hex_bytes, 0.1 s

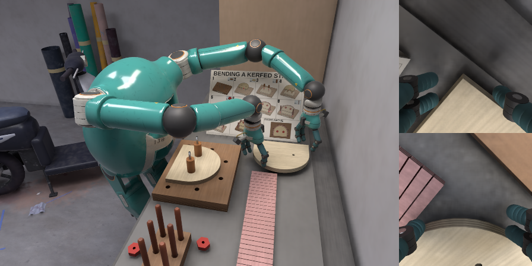R 178 676 880, 12 99 7, -49 0 87, 81, tips 0 -50 145, 12 49 146, -12 48 146. L 402 676 956, 5 100 3, 35 1 -94, 54, tips 0 36 145, 12 -35 147, -12 -35 146. Base. Camera 739, -3 53 85, 100 6 0

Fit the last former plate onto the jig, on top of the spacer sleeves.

80580183E8008008005A28008008008008008008008008007F87F683A800800800920800800800800800800800800800800800800
